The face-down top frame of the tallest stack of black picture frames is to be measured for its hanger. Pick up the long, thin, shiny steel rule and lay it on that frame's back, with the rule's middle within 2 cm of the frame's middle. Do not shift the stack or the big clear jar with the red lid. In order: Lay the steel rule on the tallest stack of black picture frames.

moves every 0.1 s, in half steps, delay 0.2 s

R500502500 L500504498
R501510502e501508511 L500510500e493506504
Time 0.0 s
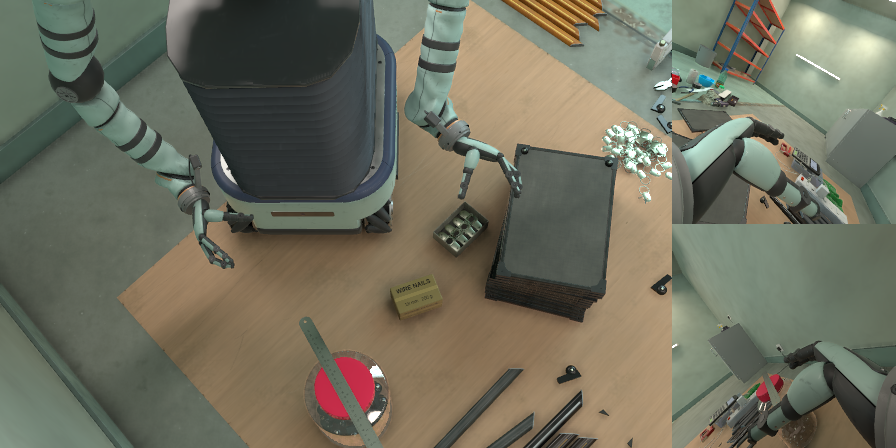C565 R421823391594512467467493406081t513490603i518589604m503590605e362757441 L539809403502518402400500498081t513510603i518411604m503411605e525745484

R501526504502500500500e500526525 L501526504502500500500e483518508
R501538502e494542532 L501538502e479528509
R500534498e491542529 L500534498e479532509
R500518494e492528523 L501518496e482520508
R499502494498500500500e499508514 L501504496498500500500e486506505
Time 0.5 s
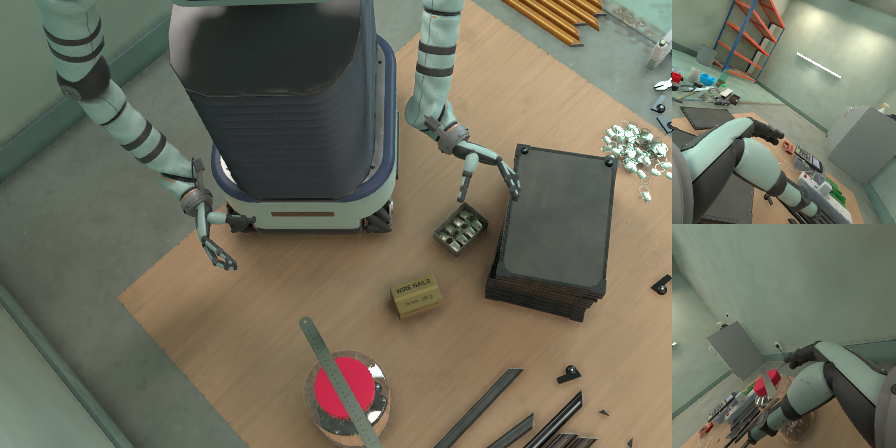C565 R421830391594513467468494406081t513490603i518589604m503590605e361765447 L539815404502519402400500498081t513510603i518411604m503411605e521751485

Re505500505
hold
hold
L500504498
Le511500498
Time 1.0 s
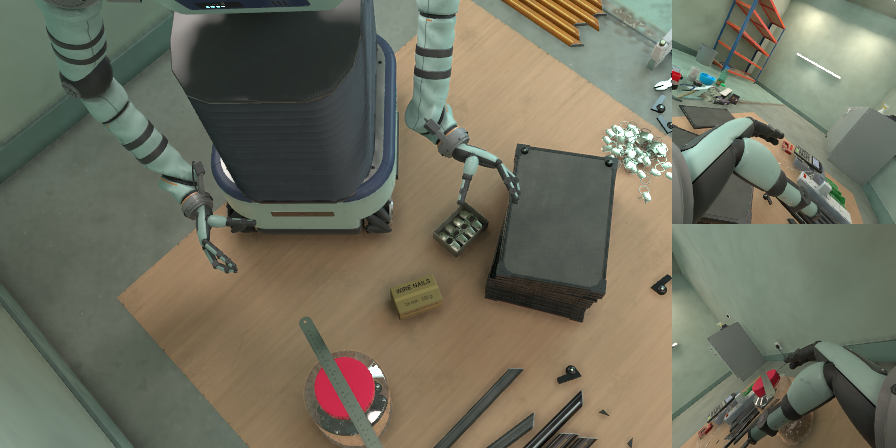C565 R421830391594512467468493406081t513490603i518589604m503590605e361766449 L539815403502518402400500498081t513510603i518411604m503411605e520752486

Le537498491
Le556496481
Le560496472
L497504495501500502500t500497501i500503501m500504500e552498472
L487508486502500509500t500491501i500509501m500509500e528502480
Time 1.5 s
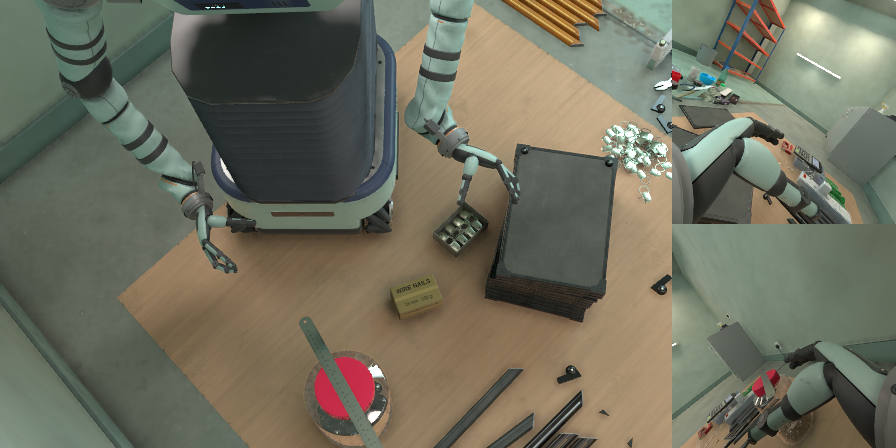C565 R421829391594512467468493406081t513490603i518589604m503590605e361766449 L538815403502518402400500498081t513510603i518411604m503411605e530751482

L471510474504498517500t500488501i500511501m500512500
L457512465506498526500t500488500i500512500m500512500
L446516460508498533500t500489500i500510500m500512500
L438520458510498535500t500489500i500511500m500512500
L433522461510498535500t500488500i500511500m500512500
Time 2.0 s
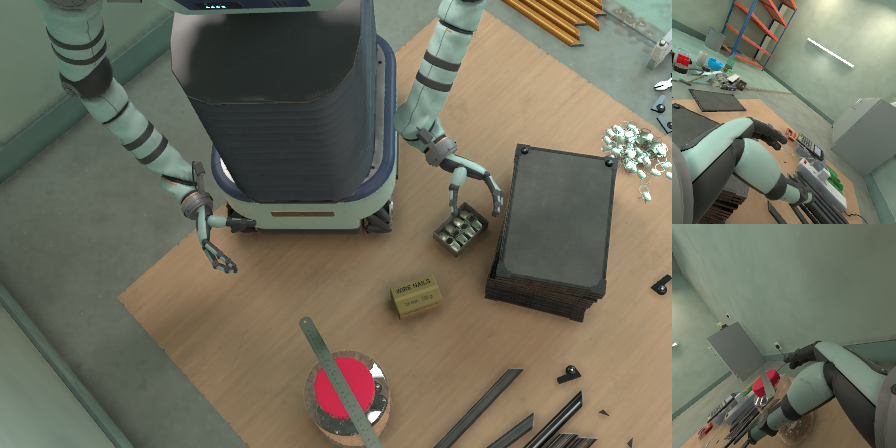C565 R421830391594512467468493406081t513490603i518589604m503590605e361766449 L527818395500523403403478495054t513494605i518427606m503427605e532753478

L432522465509498537500t500493500i500502500m500501500
L431522469509498537500t500501500i500501500m500501500
L431524473510498535500t500498500i500503500m500503500
L428528476510498535500t500491499i500508499m500505499
L429528480509498537500t500500499i500501500m500501500e490518467
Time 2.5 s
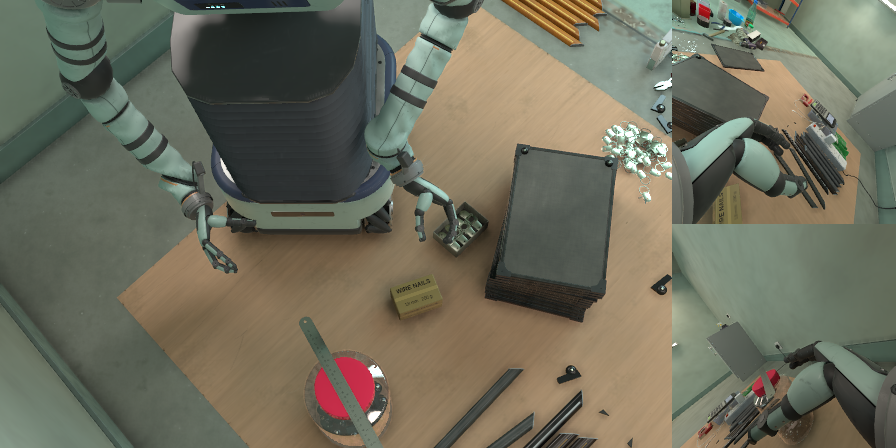C565 R421830391594512467468493406081t513490603i518589604m503590605e361766449 L510823387494530405414449490041t513488605i518434606m503434605e525758473

L428528482509498537500t500498500i500502500m500501500e508518452
L430530485509498537500t500501500i500499500e506518450
L429532489512498536500e499518454
L429532489512498536500m500501500e491516461
L431534489509498537500e489514460
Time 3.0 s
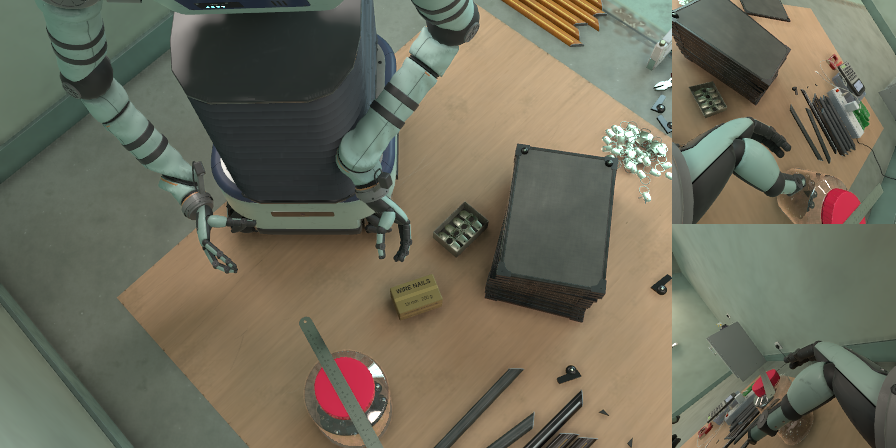C565 R421830391594512467468493406081t513490603i518589604m503590605e361766449 L489831382485534407437424482034t513484604i518438605m504437605e524764461

L431534489509498537500e485514461
L431536487510498535500
L432536483510498535500
L437536480510498535500
L446532477508498533500e482508454
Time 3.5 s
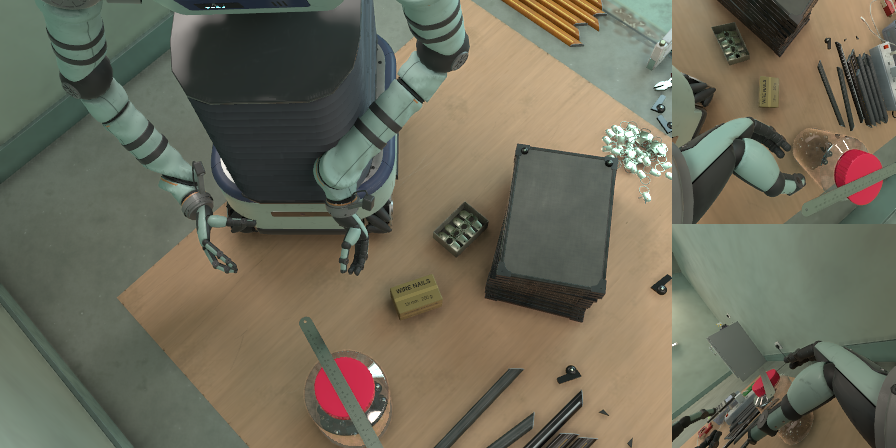C565 R421830391594512467468493406081t513490603i518589604m503590605e361766449 L467841378475535410470408473033t513483604i518437605m504438605e518768451

L459526475508500527500e489506454
L472518479506500518500e492504467
L483512486505500512500e493504480
L492508492e497502489
L497506495501500502500
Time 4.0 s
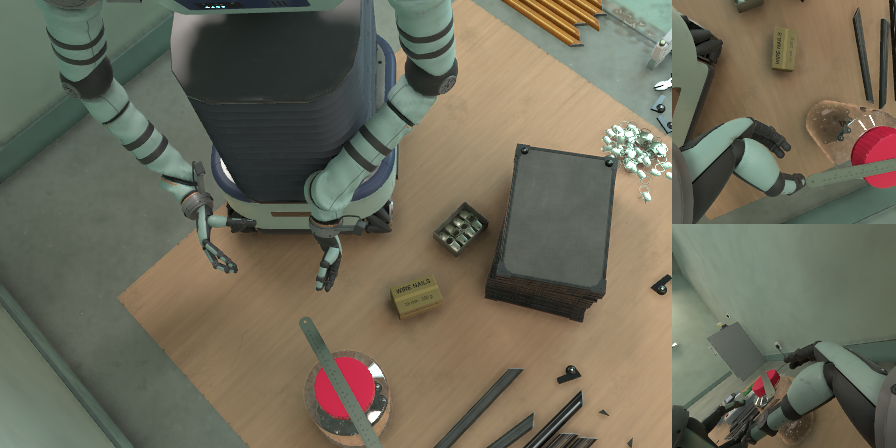C565 R421830391594512467468493406081t513490603i518589604m503590605e361766449 L458845373470534411488406468033t513483604i518437605m504438605e514769442

hold
hold
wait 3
L502506499
hold
hold
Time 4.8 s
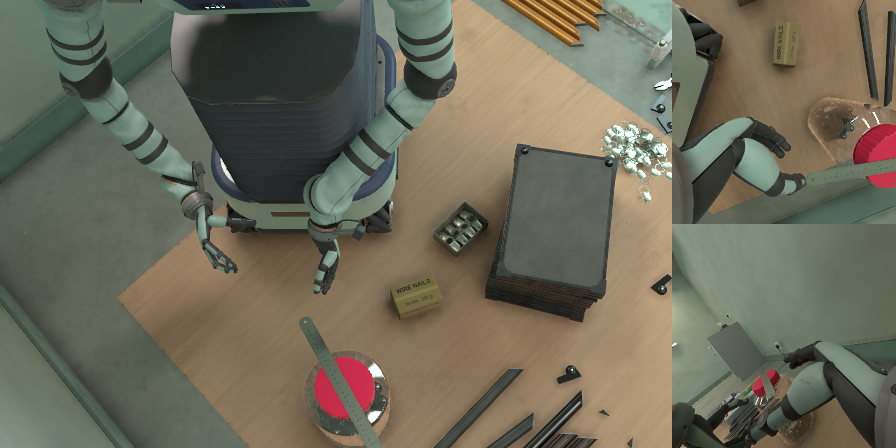C565 R421830391594512467468493406081t513490603i518589604m503590605e361766449 L458846373470534411489406468033t513483604i518437605m504438605e514769441

L495514488
L490524475
L487522462
L484516455
L486510457
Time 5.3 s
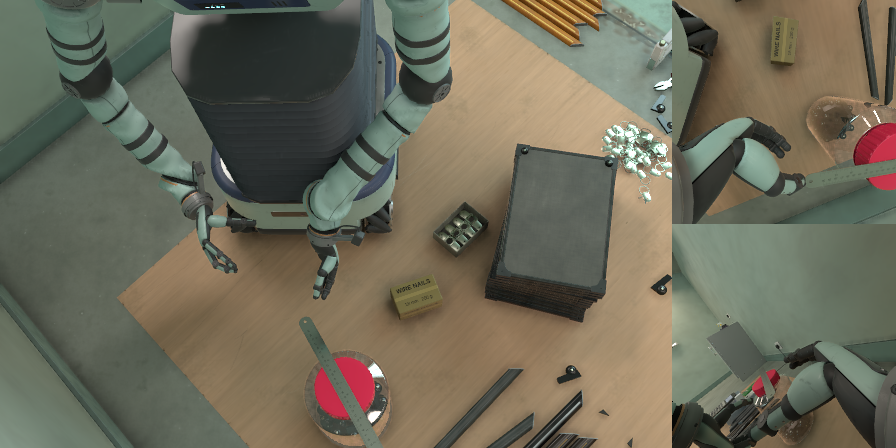C565 R421830391594512467468493406081t513490603i518589604m503590605e361766449 L456849369469534411489406468033t513483604i518437605m504438605e509770436

L487504462t500498500i500502500m500503500
L490502467500502502500t500492500i500508500m500508500
L492502473t500489500i500512500m500512500
L494504482t500489500i500511500m500510500
L497504489t500496499i500503499m500502499
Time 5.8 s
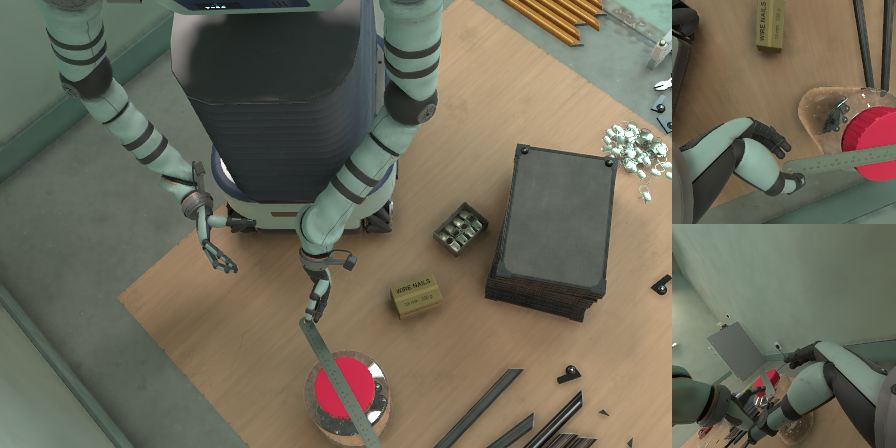C565 R421830391594512467468493406081t513490603i518589604m503590605e361766449 L453850358469533411489406468025t513480604i518442605m504442605e504769427

Lt501485495i499510497m500505498
L500502498t500498500i500502500m500502500
Lt500494499i500505499m500503500
Lt502486494i500510496m500506498
Lt502482492i499513495m500507497
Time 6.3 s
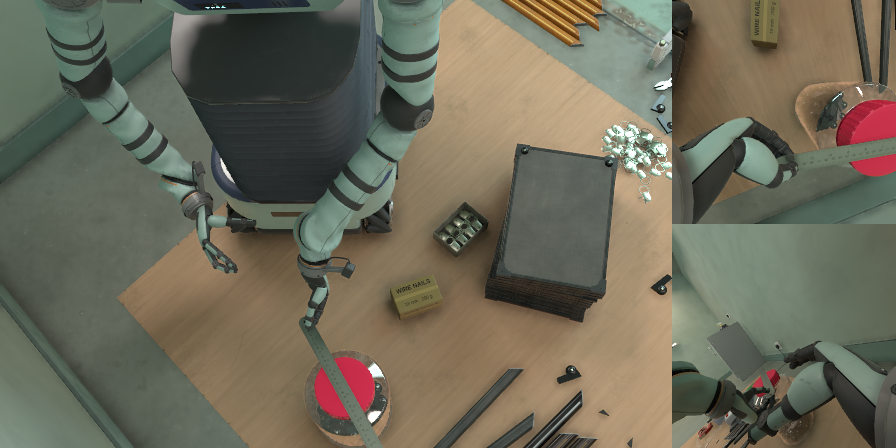C565 R421830391594512467468493406081t513490603i518589604m503590605e361766449 L452850356468534411489406468002t513467603i517453604m504451605e503769426

Lt503477487i499517492m500509496
Lt503476486i499519490m501509496
L500496500496500499500t504475485i499520489m501510495
L500486500490500498500t504476486
L502472500483500496500
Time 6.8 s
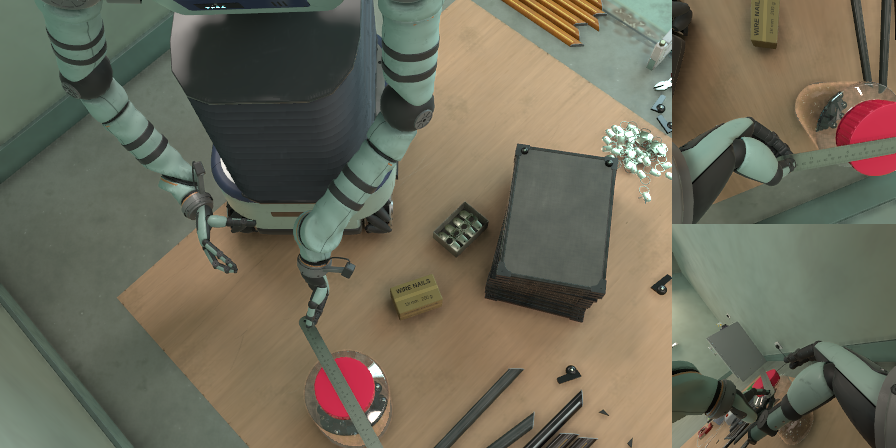C565 R421830391594512467468493406081t513490603i518589604m503590605e361766449 L452850356469533411489406469000t513462601i517455604m504455604e503769426

L505462503477502494500
L510456509470502495500
L514454510466500494500t502475485i498521489m500507497e515500547
L514462510472500495500e520498528
L514476510480502497500e523498514
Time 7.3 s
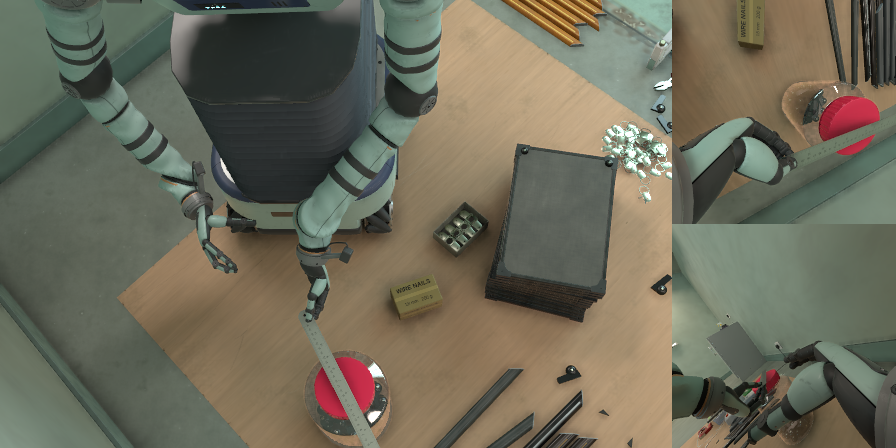C565 R421830391594512467468493406081t513490603i518589604m503590605e361766449 L453839358469516406484402489000t515463602i518455604m504458603e507770437

L511488507488500499500e515500506
L505498503494500499500
L502500500t501474484i499522487m501504498
L502502500498500500500
hold
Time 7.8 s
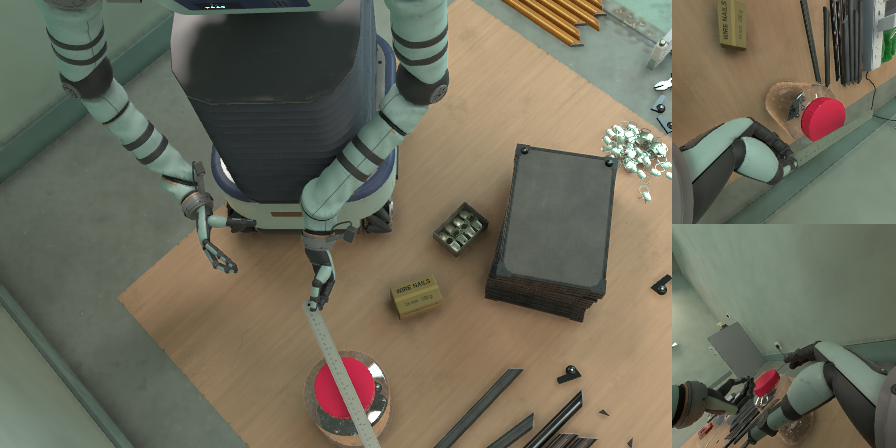C565 R421830391594512467468493406081t513490603i518589604m503590605e361766449 L456833359468504405482402502000t515463602i517455604m503458603e510770439

hold
L522502503500494502500
L545502511501488502500
L567504522503484503500
L581504532503480503500
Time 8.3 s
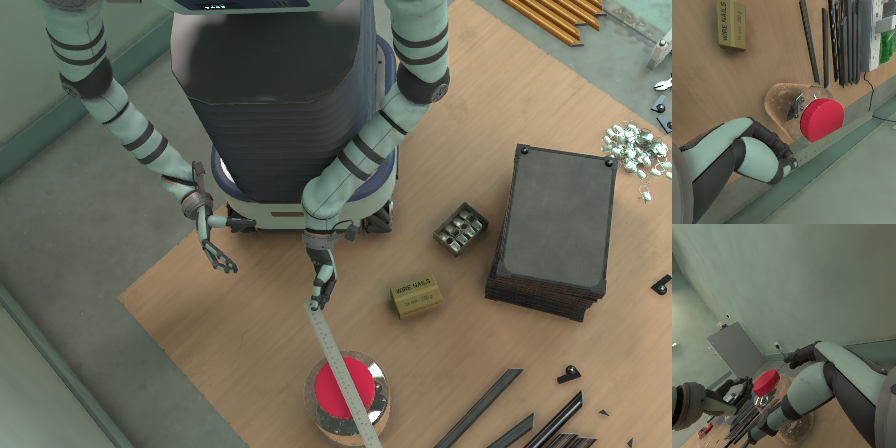C565 R421830391594512467468493406081t513490603i518589604m503590605e361766449 L459833360471504404482402501000t515464602i517455604m504458603e513769441

L587504540503476503500
L589504547505474505500
L590504553505474505500
L587506556503474505500t500474484m499503498e537478550
L585506558503474503500e534476547
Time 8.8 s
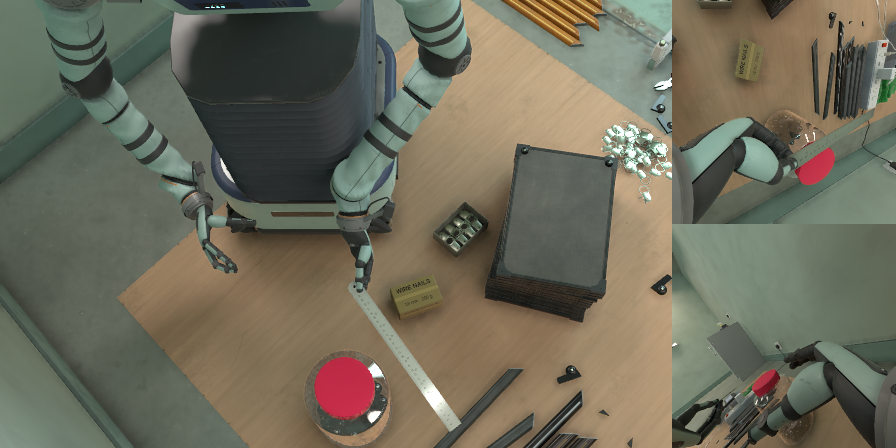C565 R421830391594512467468493406081t513490603i518589604m503590605e361766449 L485834372494509401487401492000t515464602i517455604m504458603e524765455

L584506560505474503500e529474550
L582506561505474505500
L582506561503474505500
L579506563503474503500
L578508567505474503500
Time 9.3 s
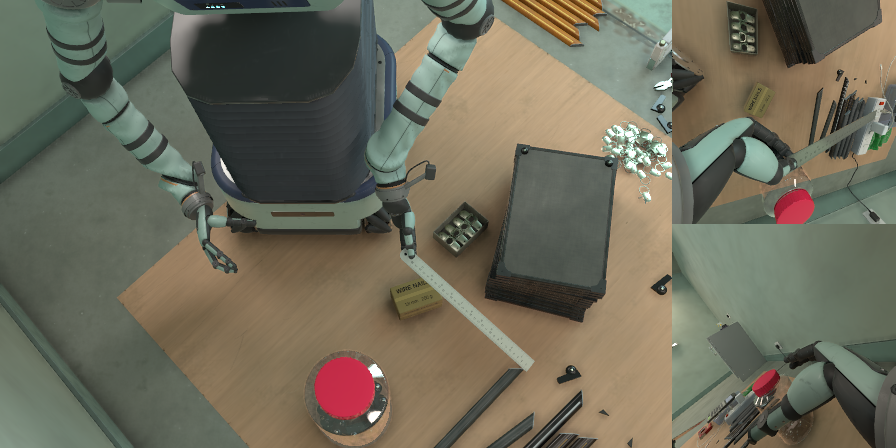C565 R421830391594512467468493406081t513490603i518589604m503590605e361766449 L507835388515513402494401486000t515463602i517455604m503458603e532758468

L578508567505474503500
L576508566505476503500
L576510570505474505500t499474485m501503499
L573512571505474505500
L571514573505474503500
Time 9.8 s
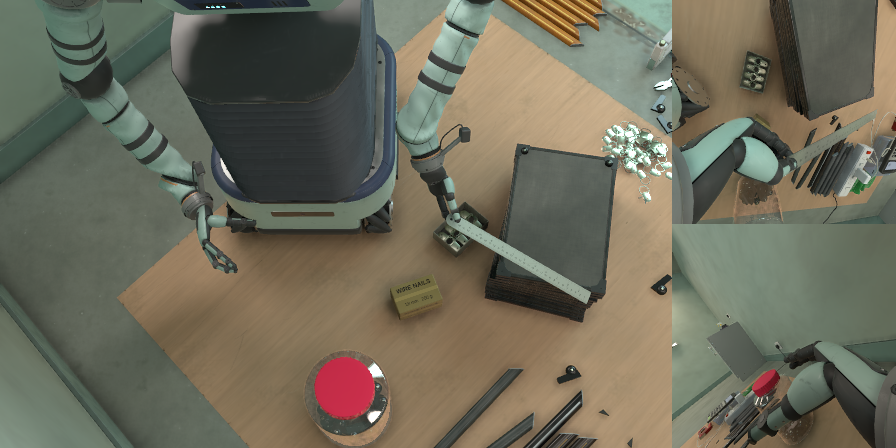C565 R421830391594512467468493406081t513490603i518589604m503590605e361766449 L529836407537519409502402481000t514463602i517455604m503458603e538749479

L567518572505476503500
L553534560503486503500
L536554546501496502500
L519570525501498502500
L504578507501500504500
